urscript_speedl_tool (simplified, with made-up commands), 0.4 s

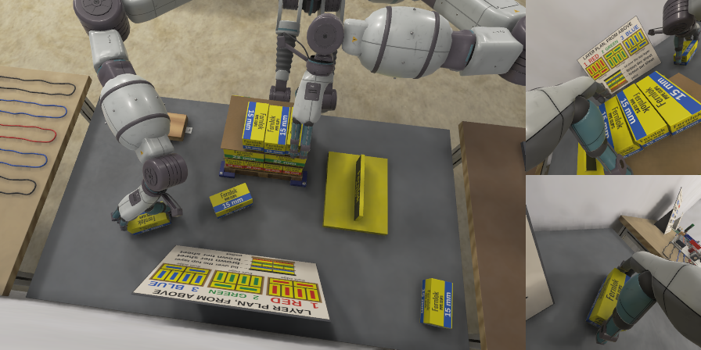R -337 997 268, 0 100 0, -95 0 -31, 119, tips 21 -14 151, 30 130 153, 6 124 155. L 107 805 466, -1 100 -2, 14 2 99, 119, tips 21 31 142, 30 -138 149, 6 -138 150. Camera 1037, 1 93 38, 100 -1 0

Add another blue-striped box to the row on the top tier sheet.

right: speedl(in_tool([-0.007, -0.012, -0.027, -0.01, 0.01, -0.04]), a=5)
right: rq_move(27)
right: set_thumb([-0.001, -0.003, 0.002])
right: set_index([0.000, 0.000, 0.000])
right: set_middle([0.000, -0.003, 0.000])
left: speedl(in_tool([-0.065, -0.061, -0.099, 0.00, 0.00, 0.00]), a=5)
left: rq_move(0)
left: set_thumb([-0.002, -0.014, 0.008])
left: set_index([0.000, -0.011, -0.004])
left: set_middle([0.000, -0.006, -0.001])
